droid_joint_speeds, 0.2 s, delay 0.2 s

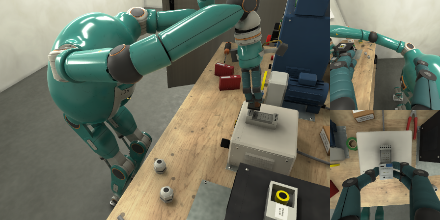R joints 123 47 -63 57 -99 100 -55, 678 -174 189, 28 -4 -96, 1 -100 5, 21, tips 0 -17 143, 12 21 145, -12 21 145. L joints 97 50 10 117 -59 85 -81, 306 70 413, -8 -95 -29, -100 9 -4, 126, tips 0 75 145, 12 -74 147, -12 -74 147. Torso joints 405. Camera 702 -757 569, -36 70 -61, 91 42 -6

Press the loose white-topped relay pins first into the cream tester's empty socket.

[0.03, -0.12, -0.03, -0.28, -0.04, -0.05, -0.16, 0.95, 0.000, 0.000, 0.000, 0.000, 0.000, 0.000, 0.000, 0.000, 0.000, 0.00, 0.00, 0.00, 0.00, 0.00, 0.00, 0.00, 0.00, 0.000, 0.000, 0.000, 0.000, 0.000, 0.000, 0.000, 0.000, 0.000, 0.000]
